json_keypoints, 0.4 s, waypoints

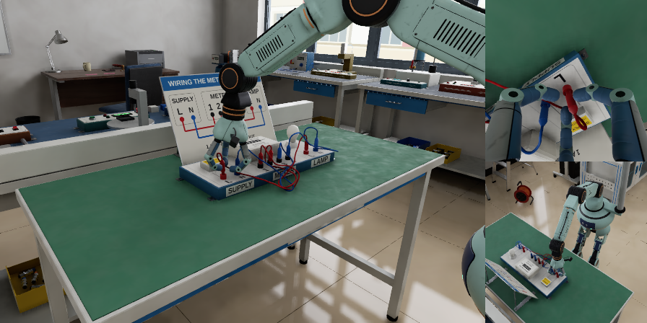R 642 91 65, 13 5 -99, 94 31 14, 24, tips 0 -20 133, 17 10 132, -17 10 132. Base. Camera 27 742 423, 61 -71 -35, -76 -65 2
{"arm": {"points": [626.8, 85.3, 183.4, 621.5, 84.0, 61.5, 662.9, 97.7, 67.6], "thumb": [0.0, -19.6, 132.9], "index": [17.4, 10.4, 132.2], "middle": [-17.3, 10.4, 131.8]}, "base": [0.0, 0.0, 0.000]}

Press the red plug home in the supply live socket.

{"arm": {"points": [643.8, 92.8, 183.2, 625.0, 90.9, 62.7, 669.1, 94.8, 63.9], "index": [17.7, 10.8, 132.2], "middle": [-18.7, 10.5, 132.0]}, "base": [-0.3, 0.3, 0.000]}
